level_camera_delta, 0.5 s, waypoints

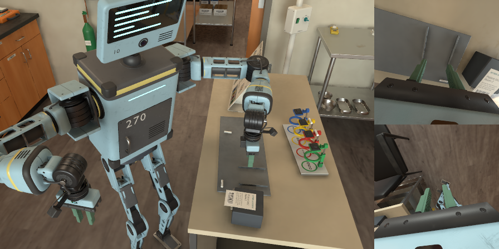R -317 787 564, -1 100 -1, -98 -1 21, 29. L 253 884 921, 4 100 0, -9 1 -100, 50. Base. Camera 992, -1 60 80, 100 1 0

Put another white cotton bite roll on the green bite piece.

R500500500 L388554452500502505500 B500500500
